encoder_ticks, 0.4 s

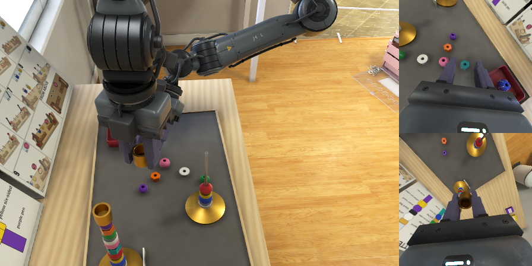R joints 127 19 -141 86 -54 37 -165, 572 -212 285, 0 0 -100, 67 74 0, 29. L joints 52 18 -113 111 16 -54 -119, 332 -143 52, 50 -61 -62, -77 -64 0, 44. Torso joints 530. Base. Camera 973 -292 738, -64 29 -71, 41 91 0
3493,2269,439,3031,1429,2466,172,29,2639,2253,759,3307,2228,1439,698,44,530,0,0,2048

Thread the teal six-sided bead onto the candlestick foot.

3493,2269,439,3031,1429,2466,172,0,2624,2225,762,3240,2218,1472,710,35,530,0,0,2048
